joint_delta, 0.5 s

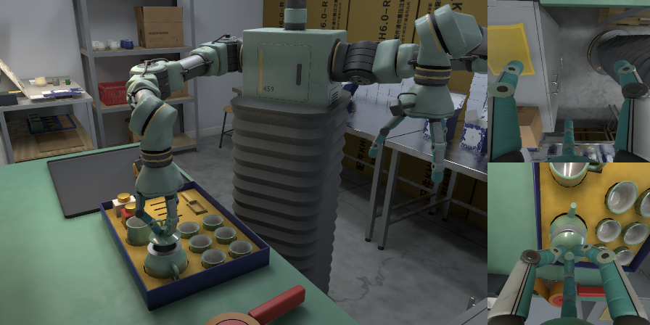R joints 84 8 -90 55 -127 104 68, 619 -48 1021, 0 1 -100, -60 80 0, 12, tips 0 -13 146, 12 8 146, -13 9 146. L joints 123 75 -109 117 -118 121 -90, 376 405 1180, 0 0 -100, 0 -100 0, 142, tips 0 82 147, 71 -41 147, -71 -41 147. Torso joints 491. Base. Camera 1157 428 1456, -82 -43 -38, -47 88 0

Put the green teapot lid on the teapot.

R494503500499499494500488t500508496i490496495m512494494 B500500500
